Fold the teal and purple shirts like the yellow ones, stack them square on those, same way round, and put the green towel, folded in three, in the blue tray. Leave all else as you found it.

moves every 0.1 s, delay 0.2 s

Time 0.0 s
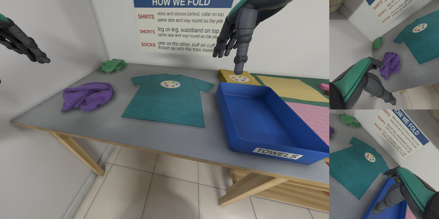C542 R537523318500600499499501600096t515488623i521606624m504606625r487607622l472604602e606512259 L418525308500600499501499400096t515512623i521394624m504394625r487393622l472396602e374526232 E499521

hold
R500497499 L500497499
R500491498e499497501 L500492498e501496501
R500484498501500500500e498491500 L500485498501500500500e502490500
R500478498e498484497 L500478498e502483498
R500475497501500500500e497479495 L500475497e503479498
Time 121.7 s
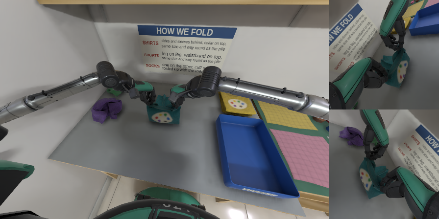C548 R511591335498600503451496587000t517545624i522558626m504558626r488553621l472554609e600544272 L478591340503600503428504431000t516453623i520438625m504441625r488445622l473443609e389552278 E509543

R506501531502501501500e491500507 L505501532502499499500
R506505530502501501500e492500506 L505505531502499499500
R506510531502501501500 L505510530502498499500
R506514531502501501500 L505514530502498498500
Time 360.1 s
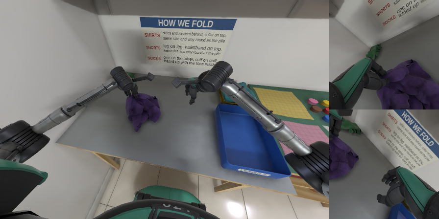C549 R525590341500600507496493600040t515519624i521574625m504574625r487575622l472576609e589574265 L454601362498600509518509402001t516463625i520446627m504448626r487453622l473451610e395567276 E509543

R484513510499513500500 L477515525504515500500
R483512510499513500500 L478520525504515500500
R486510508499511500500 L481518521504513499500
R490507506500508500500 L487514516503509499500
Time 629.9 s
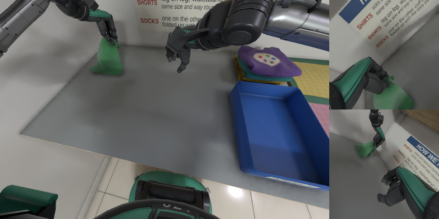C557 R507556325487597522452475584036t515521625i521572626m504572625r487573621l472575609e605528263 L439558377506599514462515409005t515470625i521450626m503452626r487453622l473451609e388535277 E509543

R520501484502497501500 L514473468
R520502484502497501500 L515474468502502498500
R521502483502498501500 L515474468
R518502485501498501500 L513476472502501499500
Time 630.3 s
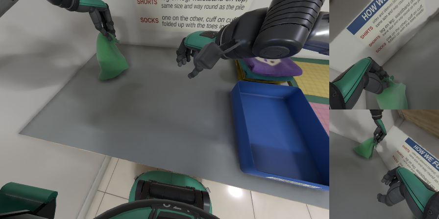C557 R515556318485596525450471581036t515521625i521572626m504572625r487573621l472575609e613529253 L445547364507598517460518410005t515470625i521450626m503452626r487453622l473451609e383531271 E509543

R514501488501498501500 L511480478501501499500
R509501493 L506488486
L503494494
L500498499500500500500
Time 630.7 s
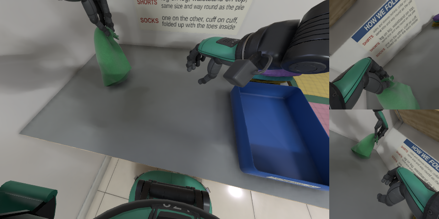C557 R521556314483595526448469580036t515521625i521572626m504572625r487573621l472575609e618529244 L449539355509598519459521411005t515470625i521450626m503451626r487453622l473451609e381529268 E509543

R500500500
L500500500
hold
hold
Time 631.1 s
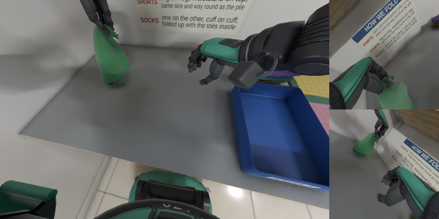C557 R521557313483595526448469580036t515521625i521572626m504572625r487573621l472575609e619529243 L449539355509598519459521411005t515470625i521450626m503451626r487453622l473451609e381529268 E509543

hold
hold
hold
hold
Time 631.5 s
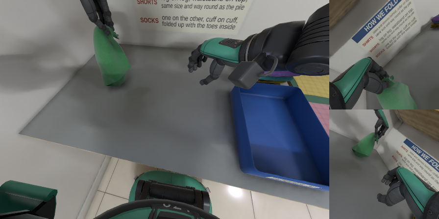C557 R522557313483595526448469580036t515521625i521572626m504572625r487573621l472575609e619529243 L449539355509598519459521411005t515470625i521450626m503451626r487453622l473451609e381529268 E509543

hold
hold
hold
hold
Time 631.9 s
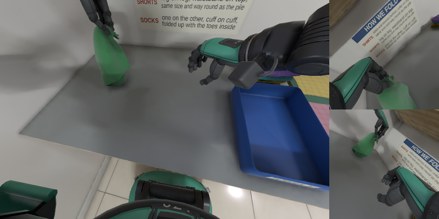C557 R521557313483595526448469580036t515521625i521572626m504572625r487573621l472575609e619529243 L449539355509598519459521411005t515470625i521450626m503451626r487453622l473451609e381529268 E509543

hold
hold
hold
hold
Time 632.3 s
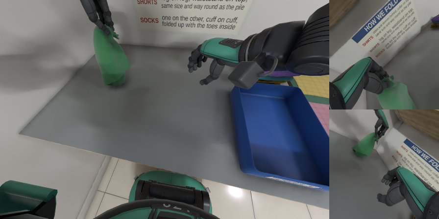C557 R521557313483595526448469580036t515521625i521572626m504572625r487573621l472575609e619529243 L449539355509598519459521411005t515470625i521450626m503451626r487453622l473451609e381529268 E509543

hold
hold
hold
hold
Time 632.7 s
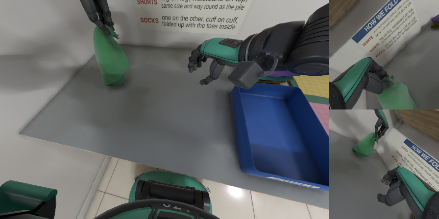C557 R521557313483595526448469580036t515521625i521572626m504572625r487573621l472575609e619529243 L449539355509598519459521411005t515470625i521450626m503451626r487453622l473451609e381529268 E509543

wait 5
R500497499 L500497499
R500491499501500500500e499501499 L500490498e501497500
R500483499e497500498 L500481498501500500500e503493500
R500475499e495496497 L500473498e506489501
R500470498e493492497 L500470498e507486502
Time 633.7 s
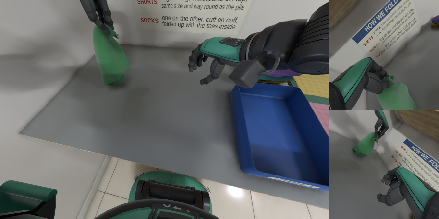C557 R522556314483595526448469579036t515521625i521572626m504572625r487573621l472575609e618531243 L449538355509598519459521411005t515470625i521450626m503451626r487453622l473451609e382529269 E509543

R500473499e494489496 L500474499e507484500
R500477500e494486495 L500477500500500500500e506483499
R500478501e495484495 L500478500e505482498
R500477500e495485496 L500477500e506482499
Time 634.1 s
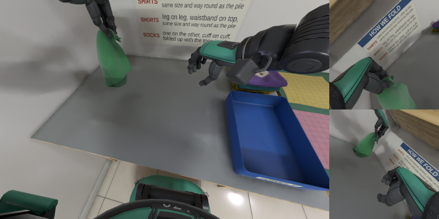C554 R522557319483595526448468579036t515521625i521572626m504572625r487573621l472575609e617539247 L450539360509598520459522411005t515470625i521450626m503451626r487453622l473451609e386536275 E509543

R500479500e495487496 L500479500e506483499
R501479500e494488496 L500480501e506484500
R500481500e494488496 L500482501e506485499
R500482501e494490496 L500483501e507487500
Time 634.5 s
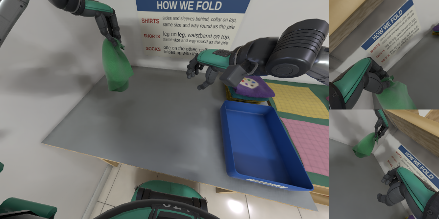C551 R523559324483595526448469580036t515521625i521572626m504572625r487573621l472575609e615545250 L451541365509598520459522412005t515470625i521450626m503451626r487453622l473451609e389540279 E509543

R500486501e493492495 L500486501499500500500e507488499
Re494499496 Le507495500
hold
R501502501499500500500
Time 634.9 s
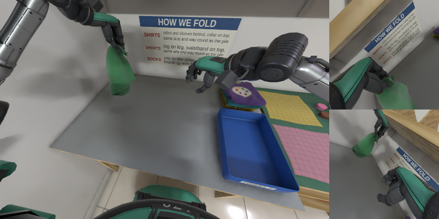C549 R524563328483595526448468580036t515521625i521572626m504572625r487573621l472575609e613552252 L452545370509598519458521412005t515470625i521450626m503451626r487453622l473451609e392546283 E509543

L500499501
R500498501
hold
hold
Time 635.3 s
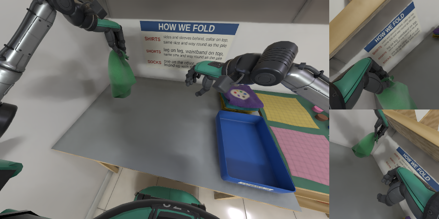C549 R524564328483595526448469580036t515521625i521572626m504572625r487573621l472575609e613553252 L452547370509598519458521412005t515470625i521450626m503451626r487453622l473451609e392547283 E509543

hold
hold
hold
hold
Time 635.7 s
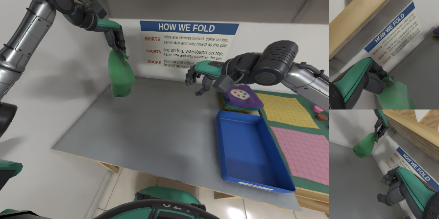C549 R524564328483595526448469580036t515521625i521572626m504572625r487573621l472575609e613553253 L452546370509598519458521412005t515470625i521450626m503451626r487453622l473451609e392547283 E509543

hold
hold
hold
hold
